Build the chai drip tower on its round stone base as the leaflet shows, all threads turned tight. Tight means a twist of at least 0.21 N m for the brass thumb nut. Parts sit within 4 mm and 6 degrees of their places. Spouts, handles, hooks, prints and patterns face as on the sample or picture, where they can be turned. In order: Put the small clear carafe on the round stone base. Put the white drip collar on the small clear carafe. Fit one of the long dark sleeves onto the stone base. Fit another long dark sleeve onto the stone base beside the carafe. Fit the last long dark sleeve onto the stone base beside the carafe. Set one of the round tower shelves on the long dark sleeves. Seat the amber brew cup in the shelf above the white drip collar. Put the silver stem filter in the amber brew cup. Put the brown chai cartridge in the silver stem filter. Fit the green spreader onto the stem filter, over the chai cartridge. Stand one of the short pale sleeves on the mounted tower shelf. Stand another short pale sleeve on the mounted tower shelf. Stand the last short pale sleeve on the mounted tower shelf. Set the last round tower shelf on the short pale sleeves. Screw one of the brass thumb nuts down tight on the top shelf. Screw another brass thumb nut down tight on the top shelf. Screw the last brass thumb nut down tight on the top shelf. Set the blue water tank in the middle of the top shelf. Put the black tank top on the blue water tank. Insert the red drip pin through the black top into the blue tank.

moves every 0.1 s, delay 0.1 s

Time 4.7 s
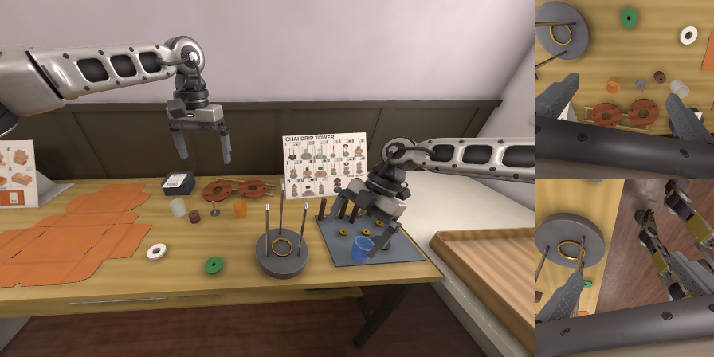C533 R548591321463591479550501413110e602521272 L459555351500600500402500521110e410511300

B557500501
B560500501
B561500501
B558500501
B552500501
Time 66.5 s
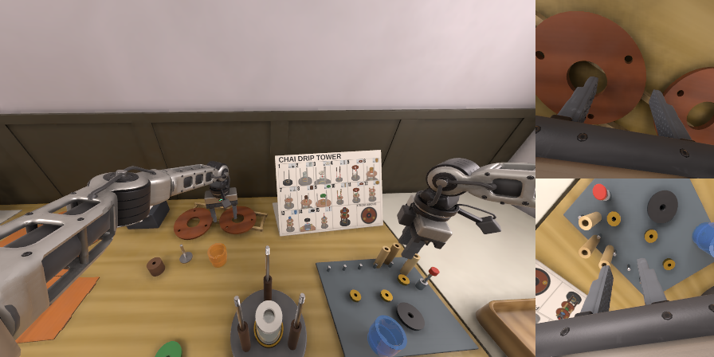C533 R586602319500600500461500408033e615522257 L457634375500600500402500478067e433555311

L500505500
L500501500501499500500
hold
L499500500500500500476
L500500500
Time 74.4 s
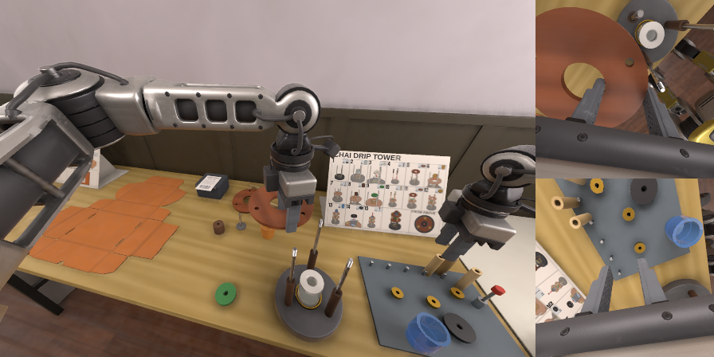C533 R600592311500600500462500408033e621520244 L510570313500600500520500402049e438515311

L526494470500503500500
L525497472500503500500
L522503476500503500500e524495496
L518508480500502499500
L511510487
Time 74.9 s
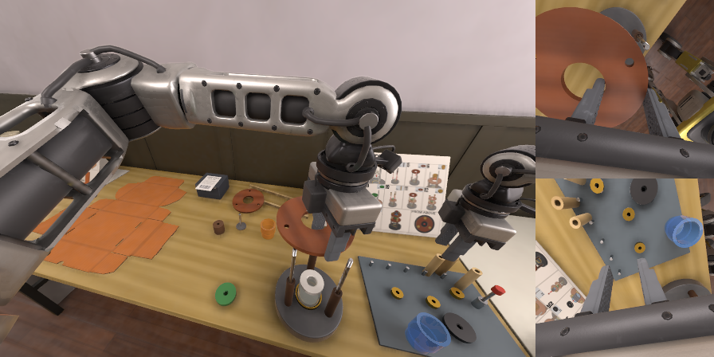C533 R600592311500600500462500408033e621520245 L524568297499600500514500401049e454511309

L504510494500501500500
L501507498
hold
hold
hold
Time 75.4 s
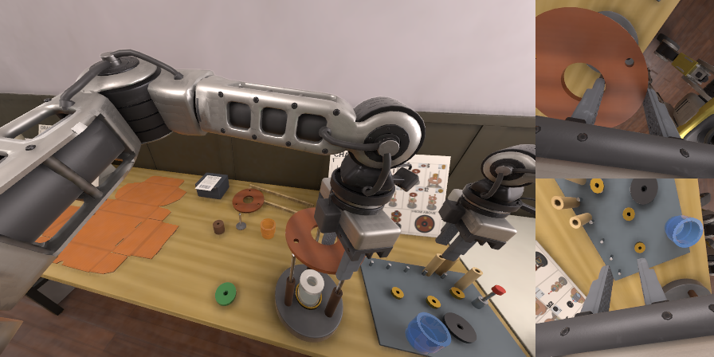C533 R600592311500600500462500408033e621520244 L527572293500600500513500401049e457512309

hold
hold
L500499501
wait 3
L500503500500499500500
L500507500500498500500
L500509500
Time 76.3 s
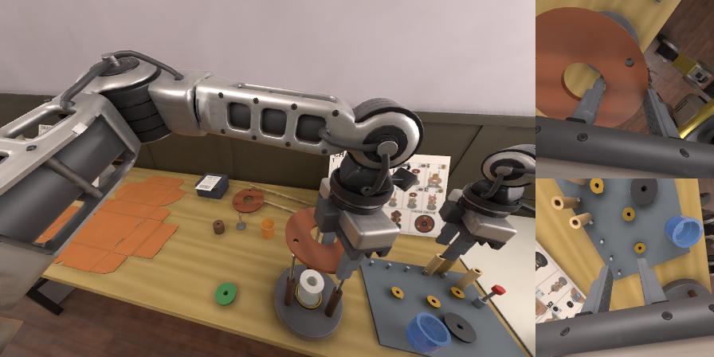C533 R600592311500600500462500408033e621520244 L528573293500600500514500401049e457513309

L499509500
L500509500
L500509500
L500510500
L500509500
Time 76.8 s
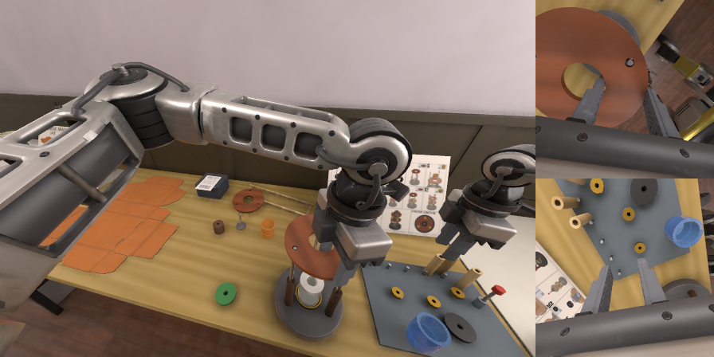C533 R600592311500600500462500408033e621520244 L527578293500600500514500401049e458515310

L500508500
L500507500
hold
hold
hold
L500503500499499500500
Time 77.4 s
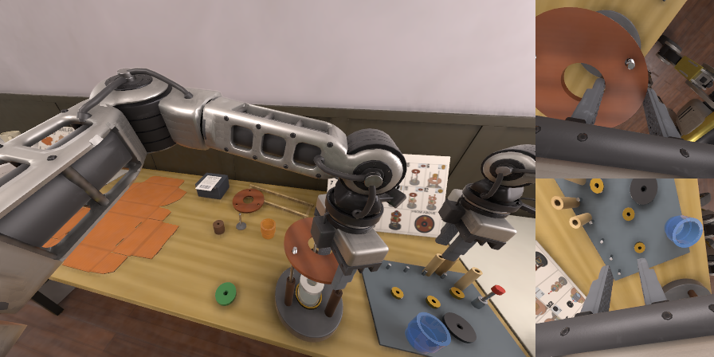C533 R600592311500600500462500408033e621520245 L528581294500600501514501401049e458516311

L501501501
L500501501
L498501500500501500500
L498501499
L499500499
L501500499500499500500
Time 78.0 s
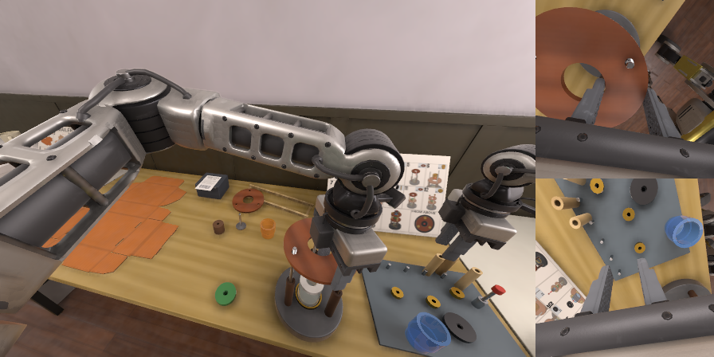C533 R600592311500600500462500408033e621520244 L527581293500600500514500401049e457517311

L502500500500498500500
L501499501
L500500501500500500500
L499501501
L499503500
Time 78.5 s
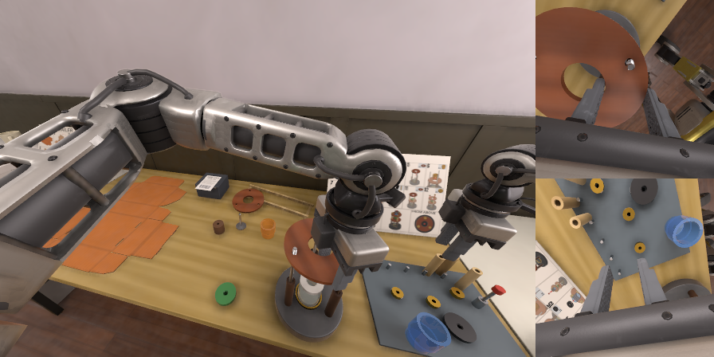C533 R600592311500600500462500408033e621520244 L528581293500600500515500401049e458517311

hold
hold
hold
L500505500
L500512500
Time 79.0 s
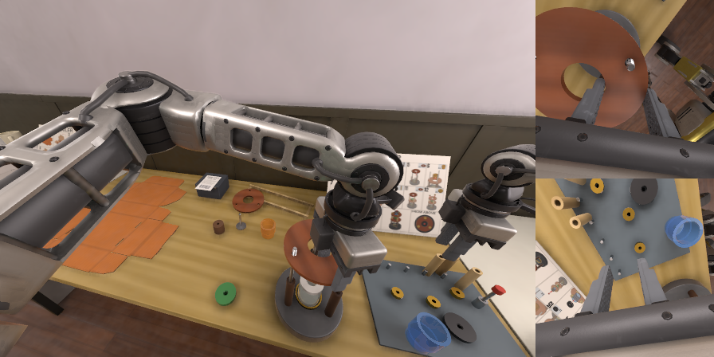C533 R600592311500600500462500408033e621520244 L527582293500600500515500401049e458517311

L500522500
L500531500
L499535500
L500534500
L500527500
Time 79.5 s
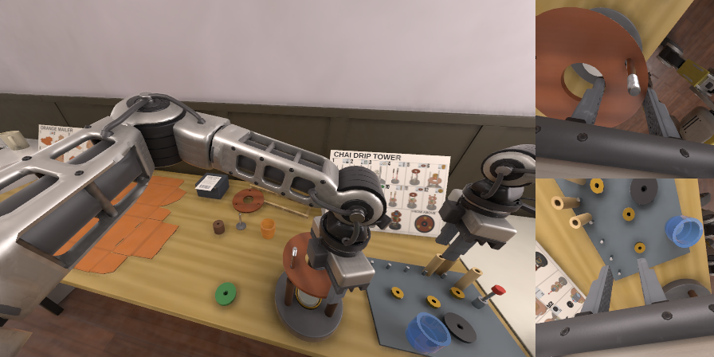C533 R600592311500600500462500408033e621520244 L527595293500600500515500401049e459524312

L500518500
L500511500
L500507500
hold
L499501500
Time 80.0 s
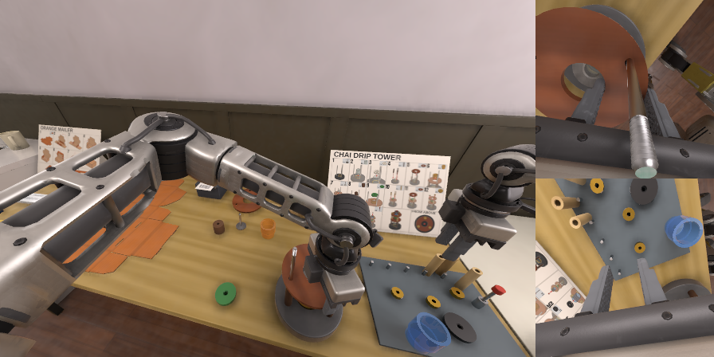C533 R600592311500600500462500408033e621520244 L528605293500600500515500401049e461529313

hold
hold
L500500500500500500510
L500500500500500500509
hold
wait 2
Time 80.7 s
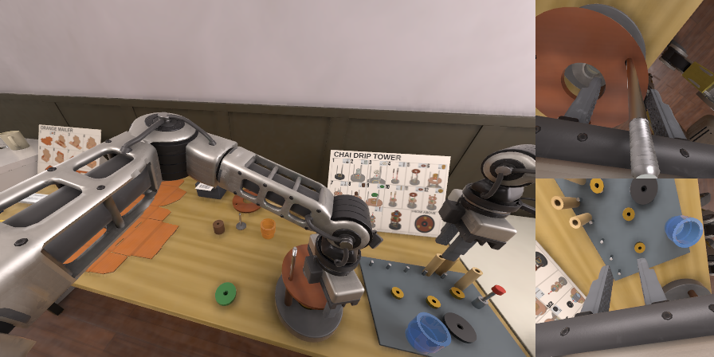C533 R600592311500600500462500408033e621520244 L527605293500600500515500401058e461529313

hold
L500495500
L500488501
L497479507
L494474515500499500500
L488478529500498500500
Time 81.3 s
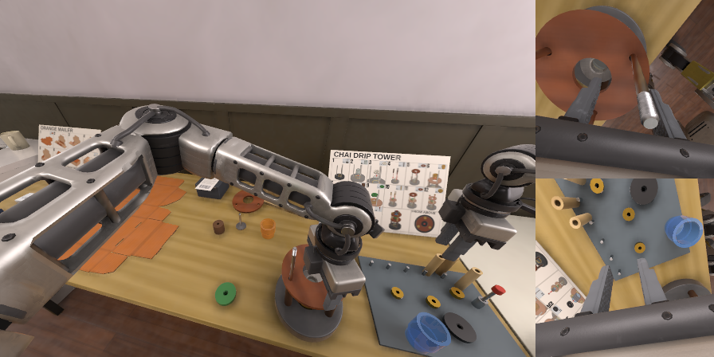C533 R600592311500600500462500408033e621520244 L526598296500600500515500401058e459527313

L483485541500497500505
L479493547500497500500e474497502
L478499549500497500507e477499501
L479503549500497500500
L479505549500497500504
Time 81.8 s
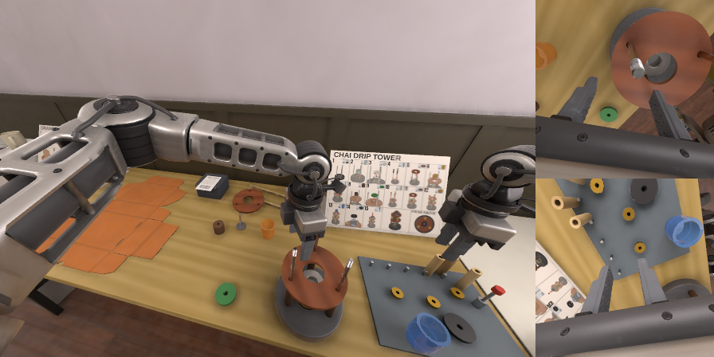C533 R600592311500600500462500408033e621520245 L516593319500600500520500402067e447524313

L479507549500497500500
L480509548501497500504
L481512544501497501500
L482515541501497501500
L485519536500498500500
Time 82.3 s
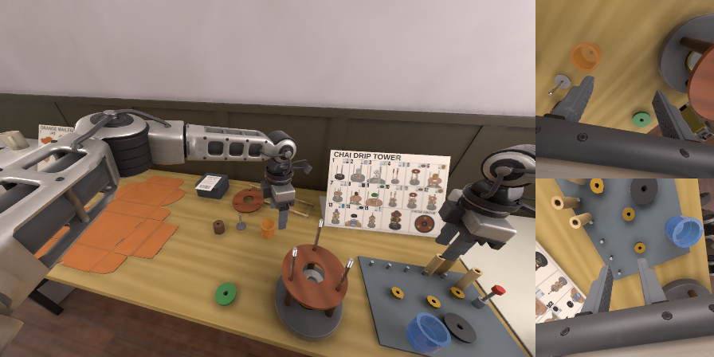C533 R600592311500600500462500408033e621520244 L505598345500600500526500403075e441529314

L487522532500498500500
L489525526501498500500
L492528519
L495529513501499500500
L497528509
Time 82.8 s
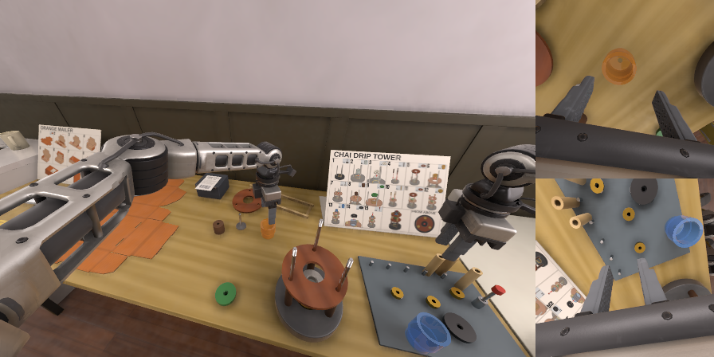C533 R600592311500600500462500408033e621520244 L499612359500600500529500404075e445538315

L498523504
L499515501
L500507500
L501502500
hold
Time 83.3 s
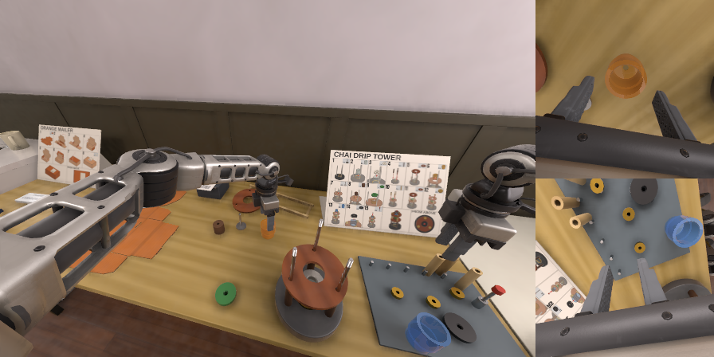C533 R600592311500600500462500408033e621520244 L498621361500600500529500404075e447545314

hold
L500505500
L500512500
L501519500499500500500
L501522500
L500518500
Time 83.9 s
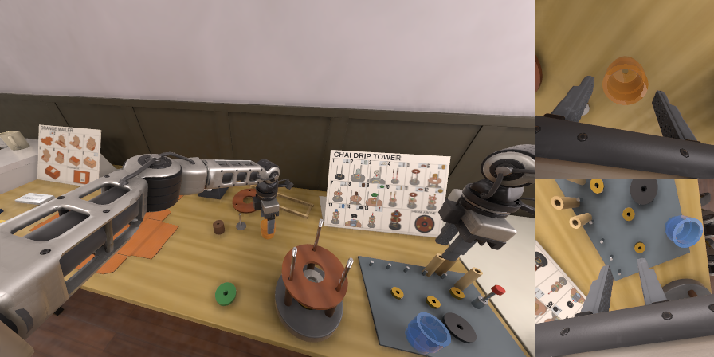C533 R600592311500600500462500408033e621520244 L498625361500600500529500404075e449548314

L500511500
L500505500
hold
L500500500
L500500500500500500474
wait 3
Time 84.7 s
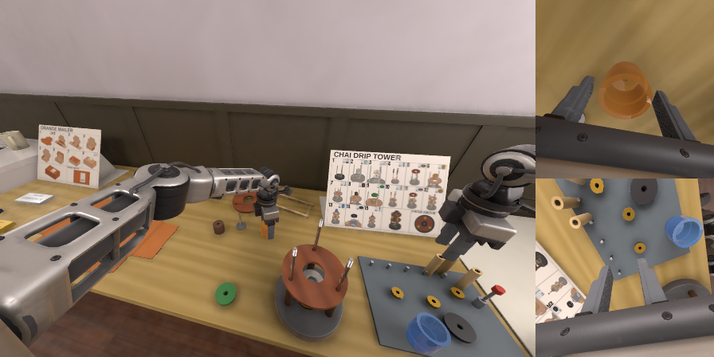C533 R600592311500600500462500408033e621520244 L499631361500600500529500404075e451551313

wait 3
L500500500500500500492
hold
hold
L500494500
L500486500
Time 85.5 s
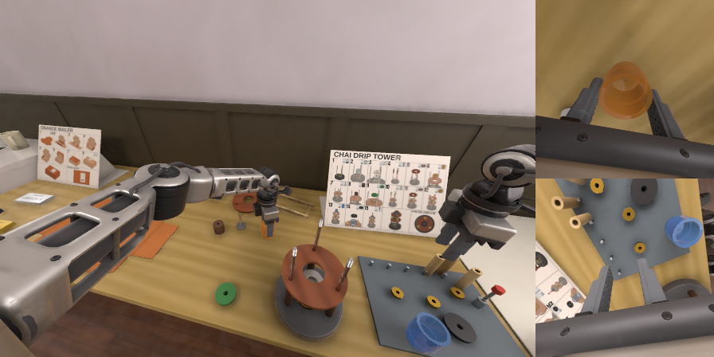C533 R600592311500600500462500408033e621520244 L499631361500600499529500404056e451551313

L500474500
L500463498
L502453496
L503448494
L504447490e491467500
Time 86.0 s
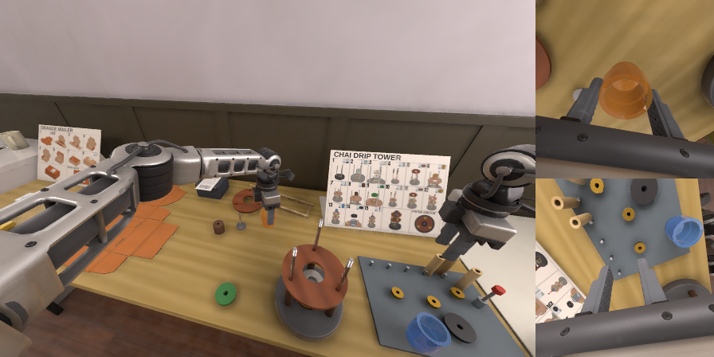C533 R600592311500600500462500408033e621520244 L499612360500600500529500404056e446542314

L506447486
L509449481
L511452477
L514457471
L516462466
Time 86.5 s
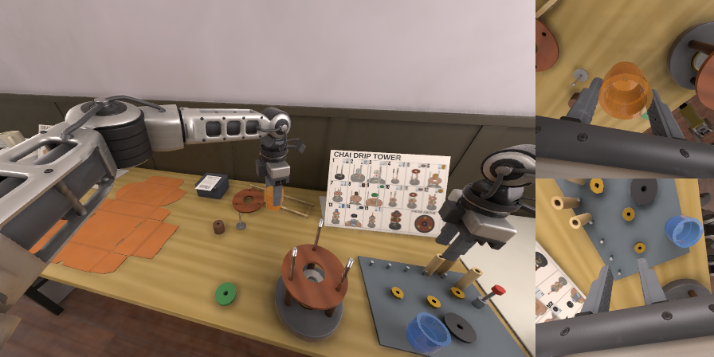C533 R600592311500600500462500408033e621520244 L504584350500600500529500404056e442525313

L518468461
L520473457
L521476456
L521477456
L520479458
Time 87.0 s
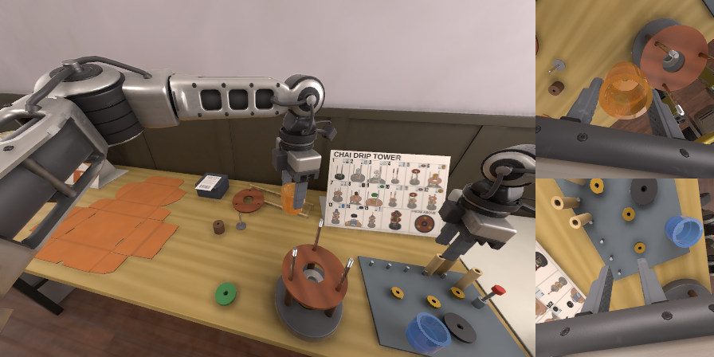C533 R600592311500600500462500408033e621520244 L514568327500600500529500404056e443514311

L519481461
L518484464
L515488468e513487494
L511494478e509490495
L506500487
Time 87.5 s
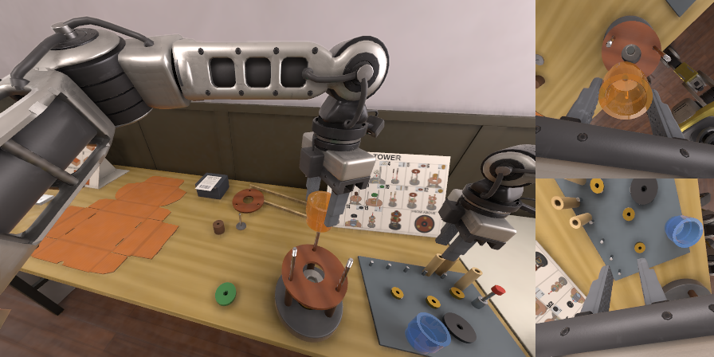C533 R600592311500600500462500408033e621520245 L524559307500600500529500404056e451507308

L503502495
L501501499
hold
hold
L500505500
L501512500500499499500
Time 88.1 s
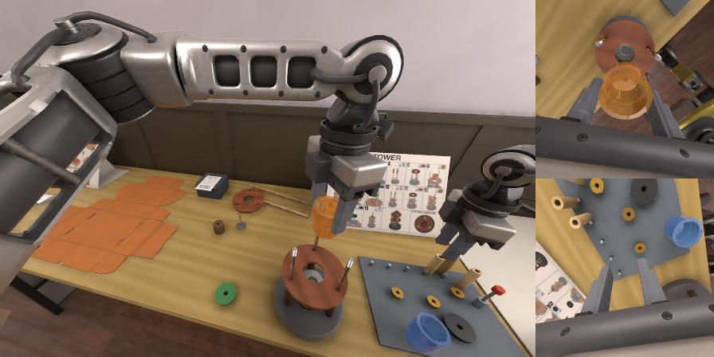C533 R600592311500600500462500408033e621520244 L525559305500600500529500404056e453506307

L501522500
L500530500
L500536500
L500539500
L500540500
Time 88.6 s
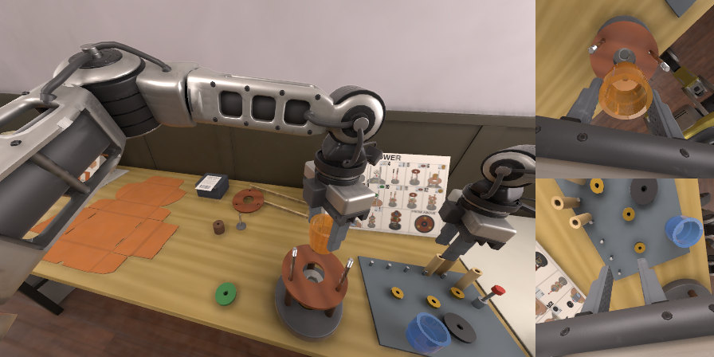C533 R600592311500600500462500408033e621520244 L525573305501600500530499405056e453512310

L501538500
L501532500
L500525500
L499517500
L500512500
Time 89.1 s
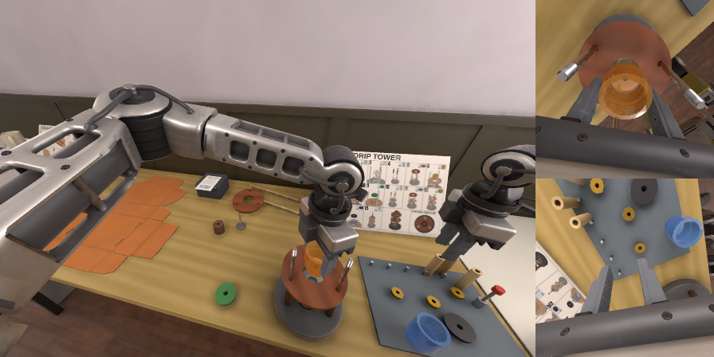C533 R600592311500600500462500408033e621520244 L525592305501600499530499405056e455521312

L500511500
L500512500
L500513500
L500513500
L500511500
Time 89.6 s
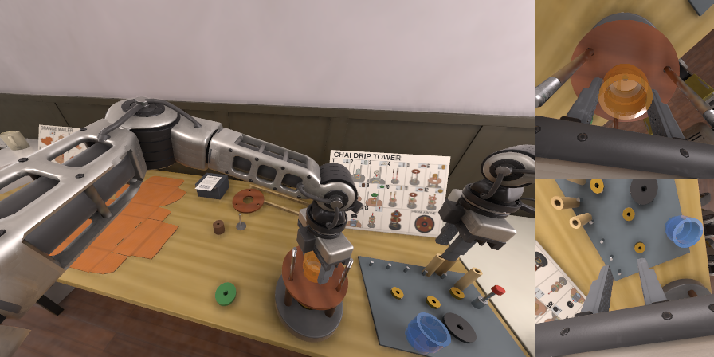C533 R600592311500600500462500408033e621520244 L525599305501600500530499405056e456525313

L501507500
L500503500
L500501500
hold
hold
hold
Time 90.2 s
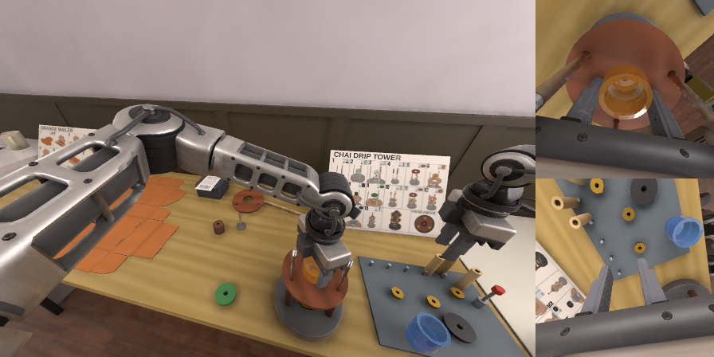C533 R600592311500600500462500408033e621520244 L525602305501600500530499405056e456527313

L500500500500500500510
L500500500500500500508
hold
hold
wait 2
L500494500
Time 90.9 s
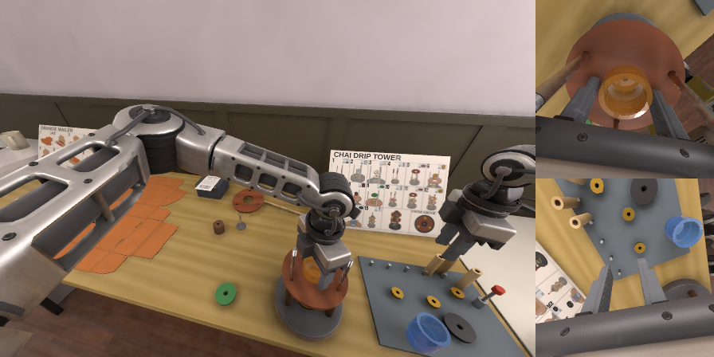C533 R600592311500600500462500408033e621520244 L525602305501600500530499405064e456527313

L500487500
L499478501
L496472505
L488476514e484486499
L480485525500501500497e478491500
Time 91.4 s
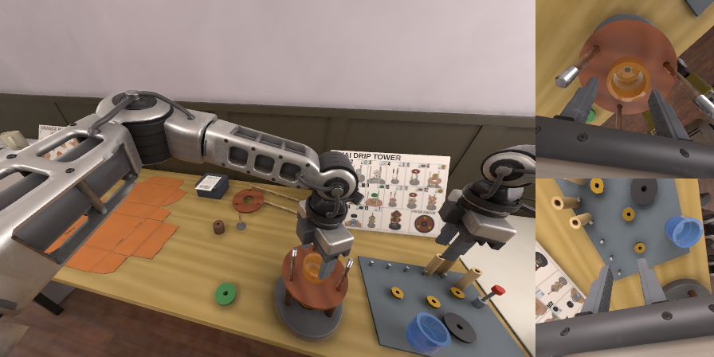C533 R600592311500600500462500408033e621520245 L524592307501600500530500405064e454522313

L473497535
L468506541
L466513542500500500489
L467516542501500500483
L468518542
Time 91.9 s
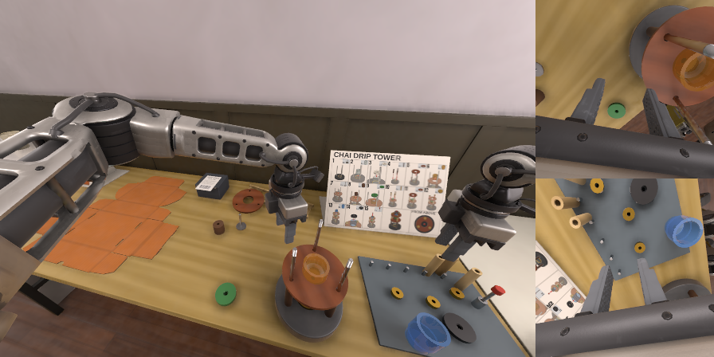C533 R600592311500600500462500408033e621520244 L508594327501600499529499404044e439523313

L468519542500500501493
L468519541
L468519540500500500490
L469519538501500500500
L471518537
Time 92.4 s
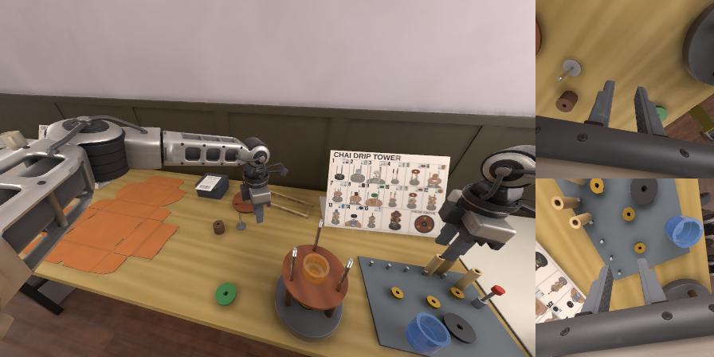C533 R600592311500600500462500408033e621520244 L490604350501600499529499404027e431531313

L473518535
L475518532
L478517529
L481516526
L486514518
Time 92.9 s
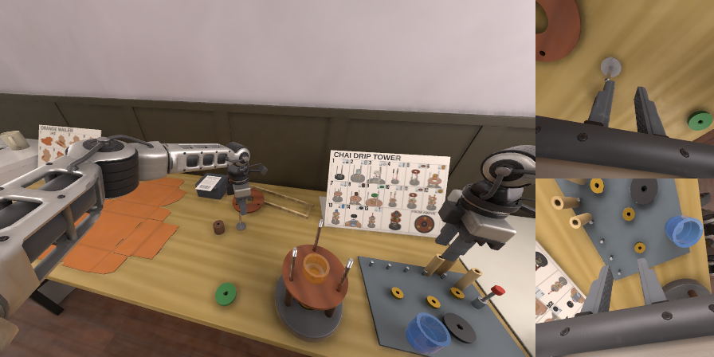C533 R600592311500600500462500408033e621520244 L475615369501600500529500404027e433541313

L492511510
L497505504
hold
hold
L500504500
L500509500500500501500
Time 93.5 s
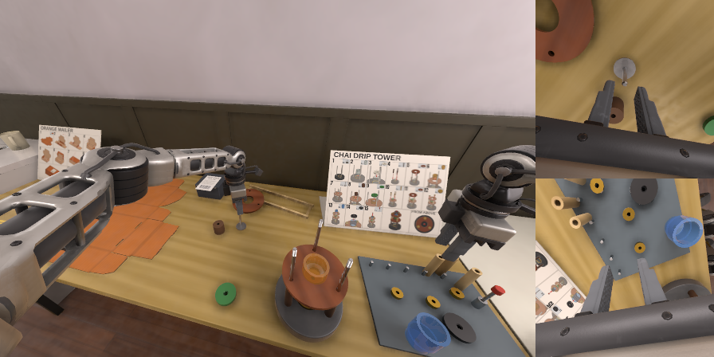C533 R600592311500600500462500408033e621520245 L473618372500600500529500404027e434543313

L500513500
L500515500
L500514500
L500509500
L500504500
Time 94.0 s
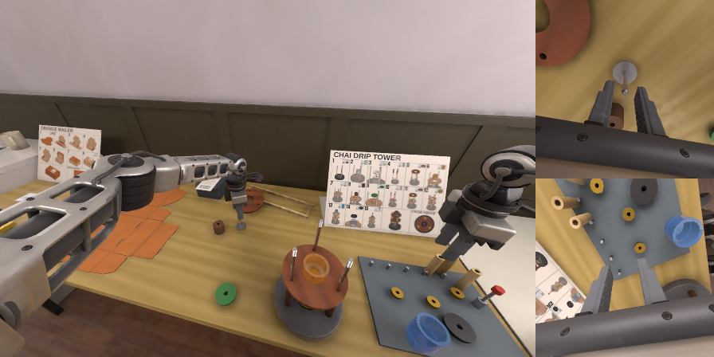C533 R600592311500600500462500408033e621520245 L473624372500600500529500404027e437547313

hold
hold
L500500500500500500473
hold
hold
hold
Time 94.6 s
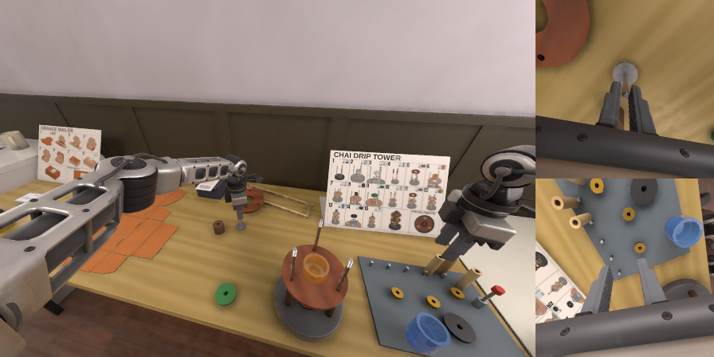C533 R600592311500600500462500408033e621520245 L473625372500600500529500404007e437547313

hold
hold
L500494500
L501488499
L504482495
L509477489
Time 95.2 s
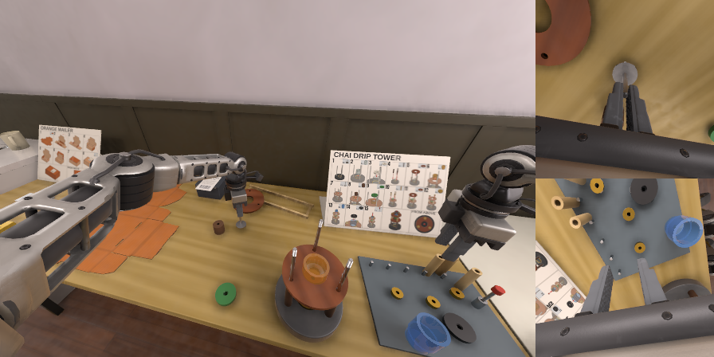C533 R600592311500600500462500408033e621520244 L473622371500600500529500404006e436546313

L516471480e489476500
L521467473
L524466469
L526466468
L527466467
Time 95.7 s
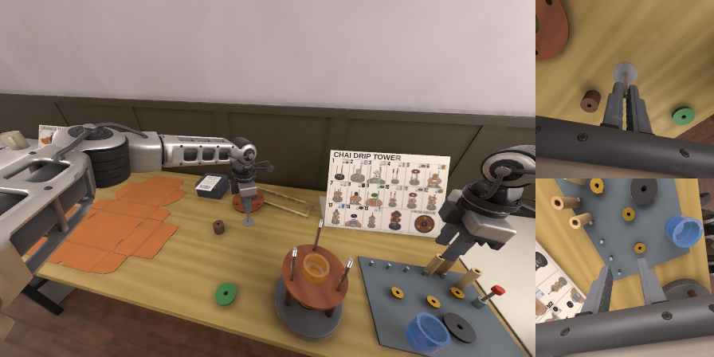C533 R600592311500600500462500408033e621520245 L483605358500600501529501404006e430534313

L527466466
L527467466
L527467466
L528467466
L528468466
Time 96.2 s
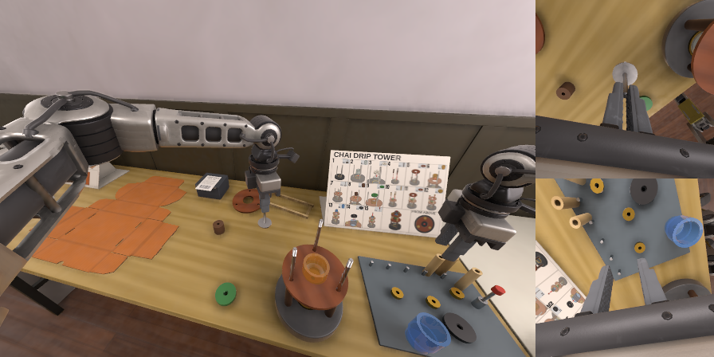C533 R600592311500600500462500408033e621520244 L498586339500600501529501404006e432523312

L527468466
L526468467e518477495
L526469468
L525471468
L524473470
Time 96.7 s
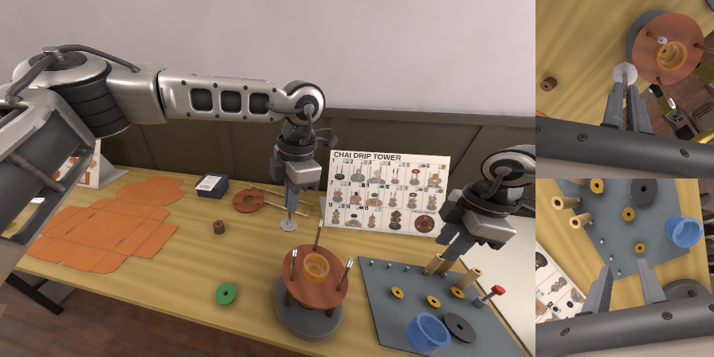C533 R600592311500600500462500408033e621520245 L513569321499600500529500404006e441511310

L522475472
L521478475
L519482477
L514490483
L508497490
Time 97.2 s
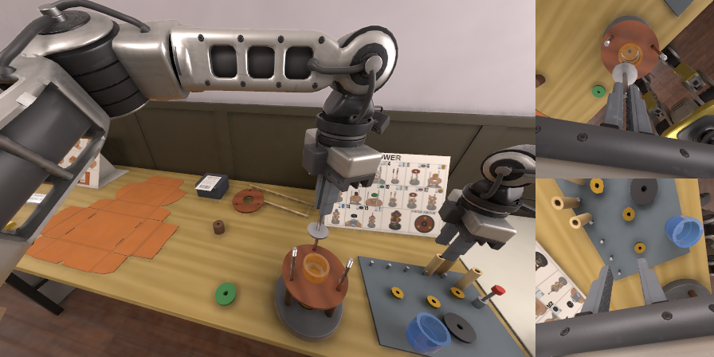C533 R600592311500600500462500408033e621520245 L525557307499600500529500404006e452504306

L503500496
L501500499
hold
hold
L500505501
L500512501501500500500
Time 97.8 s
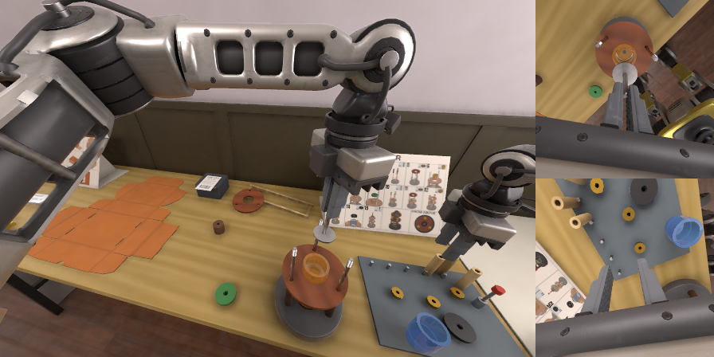C533 R600592311500600500462500408033e621520244 L526557305500600500529500404006e454503306

L500522501
L500530501
L500536501
L500537500
L500530500
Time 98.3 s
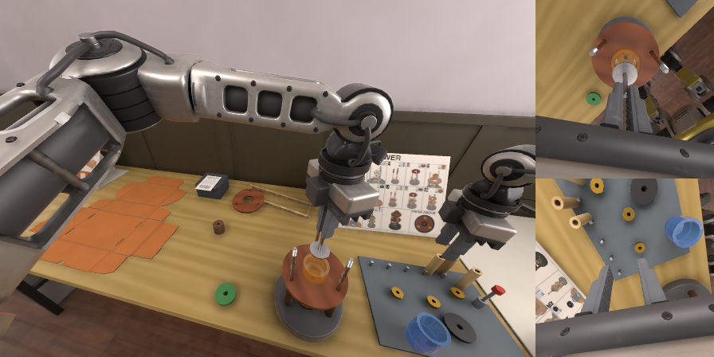C533 R600592311500600500462500408033e621520244 L526572305499600501529501404006e455508308

L500523500
L500516500
L500512500
L500511500
L500514500
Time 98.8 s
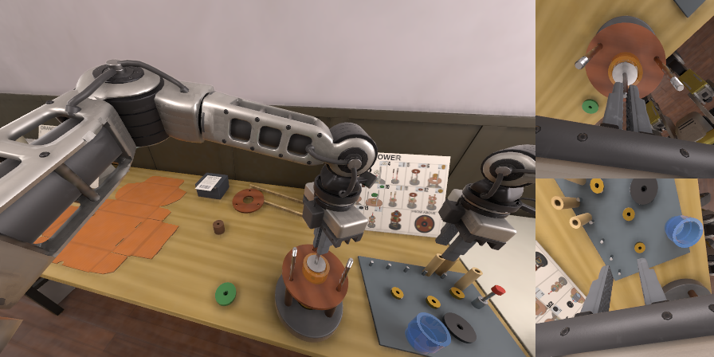C533 R600592311500600500462500408033e621520244 L526583305500600501529501404006e456514310

L500519500
L500521500e503508502
L500519500e503506501
L500515500
L500511500
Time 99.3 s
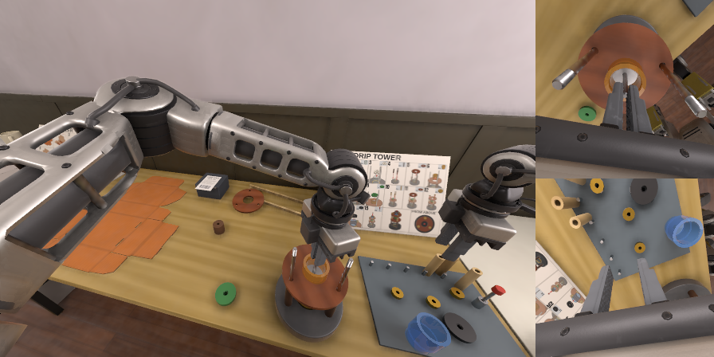C533 R600592311500600500462500408033e621520244 L526593305499600501529501404006e457518311

L500507500
hold
L500501500
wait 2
L500500500500500500510
L500500500500500500509
